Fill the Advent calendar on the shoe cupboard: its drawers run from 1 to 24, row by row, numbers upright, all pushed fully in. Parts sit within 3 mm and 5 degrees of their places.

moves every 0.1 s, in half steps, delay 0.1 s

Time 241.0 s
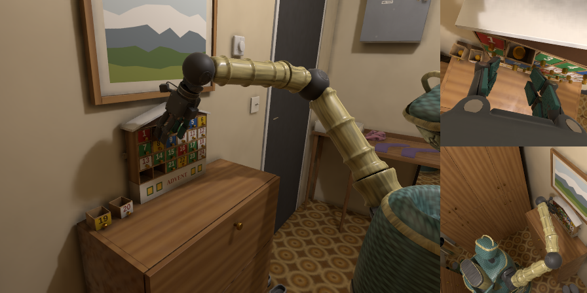C518 R457553453459586530559500581061e580517501

hold
R501498498500500500468
hold
R500500500
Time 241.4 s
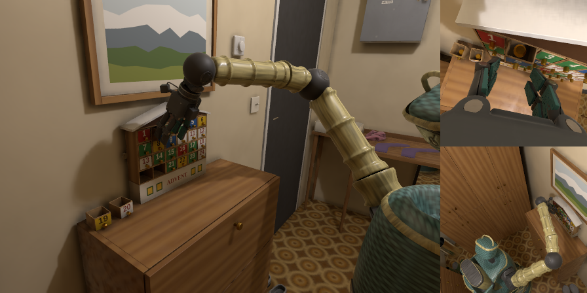C518 R457554453459587529559501580057e580517501

hold
R497500501
R489500507
R480500515
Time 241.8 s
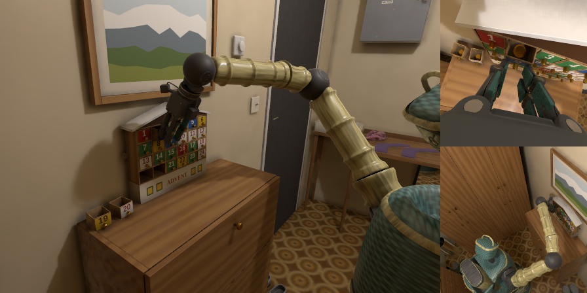C518 R457554453459587529559501580029e580517501

R475500519
R475500517
R484500511
R492498506
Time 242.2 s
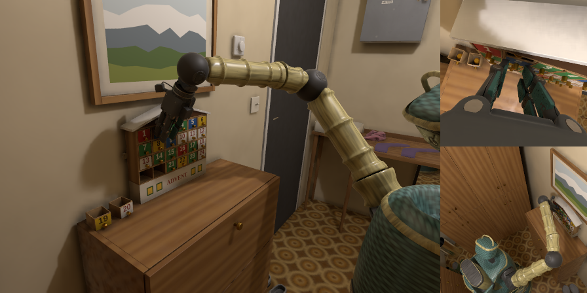C518 R452554456460587529559501580029e578518500

hold
hold
R506500496e503502505
R515502486e507500504
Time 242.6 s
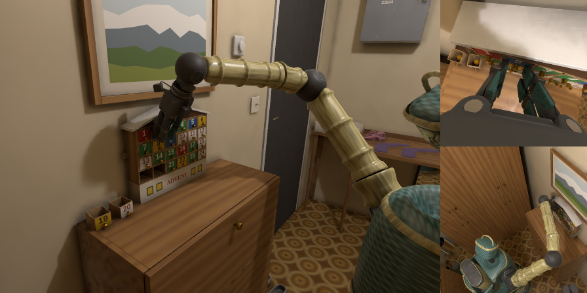C518 R451554457460587529559501580029e577518500

R523514468e507496498
R521526450500498500533e499494491
R497548440e478500482
R473568441500496500500e458508475
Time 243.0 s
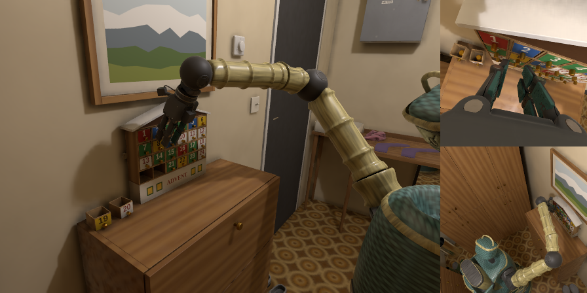C518 R455557450459587529559501581029e578517500

R460578442501496498500e446514472
R458576442500496500500e442516470
R458574442500496500500e443518468
R459574444500496500500e444520467
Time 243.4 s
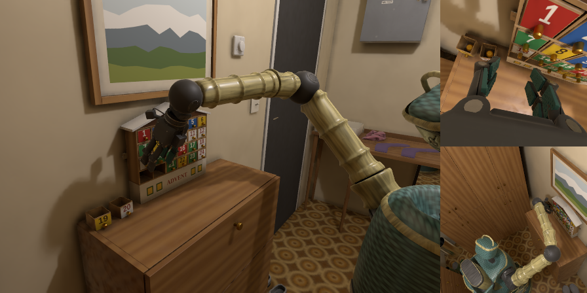C518 R448572438459587528557500582062e568520493

R463566452500496500500e449520470
R468558458e456520473
R474546464499498502500e465516478
R480538470499498502500e472514482
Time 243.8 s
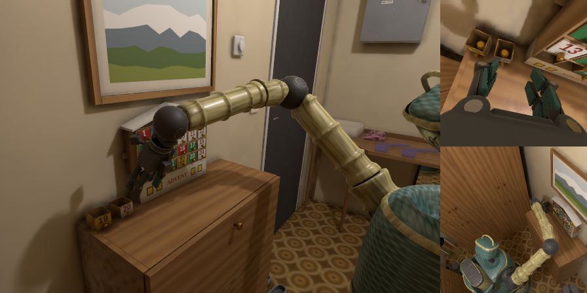C518 R440587427459587528555500583062e556524486

R485524480
R491516489500498500500
R496506494
hold
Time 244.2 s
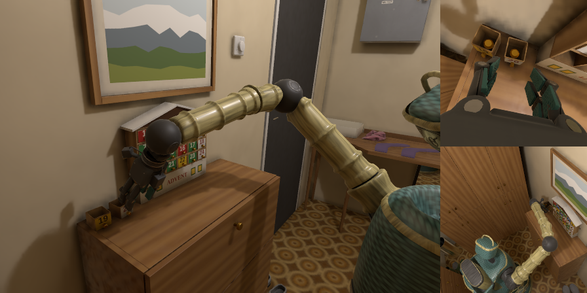C518 R436593423458587527554500584062e552526483

hold
hold
hold
R497512501500498500500
R492524506500496500500
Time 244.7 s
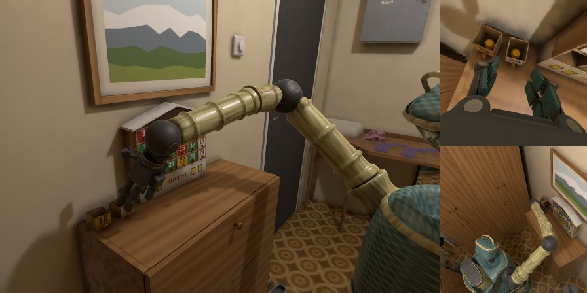C518 R436593422458587527554500584062e551526483

R484540511500494500500
R479546514500492500500e482528515
R476542515e481530513
R476530515500496500500
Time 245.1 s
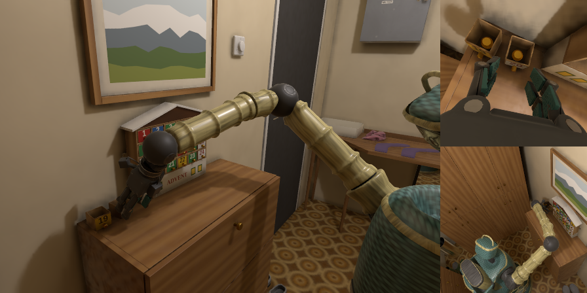C518 R433602425457587525550500587062e549530485

R482516511
R487504506
R492500504
hold
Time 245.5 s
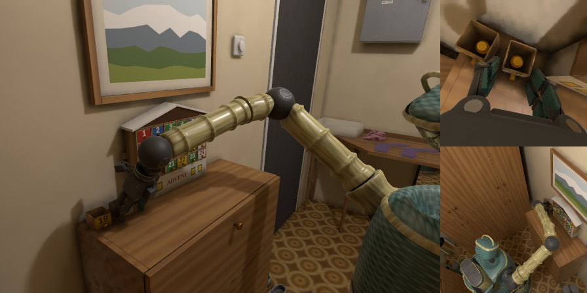C518 R429605427457587525549500587062e547533485

hold
R501498498500500500475
hold
R501500498
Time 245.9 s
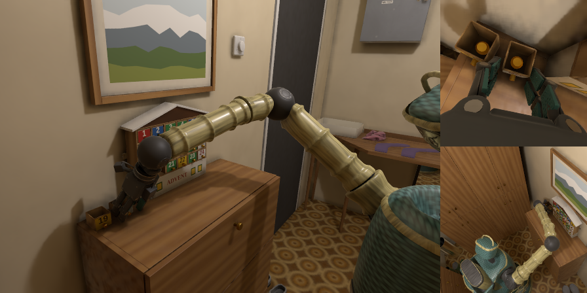C518 R429605427457587525549500587051e547533485

hold
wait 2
R503490499
R506476496
R515456488e513484498
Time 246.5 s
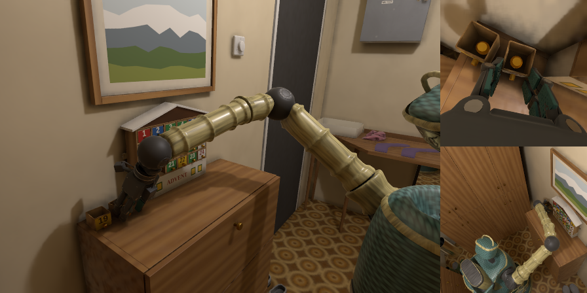C518 R429604427457587525549500587049e547533485

R527446482e520478498
R551454475499502502500e530466499
R571466475501506503500e541460503
R580474506504512506500e554460516
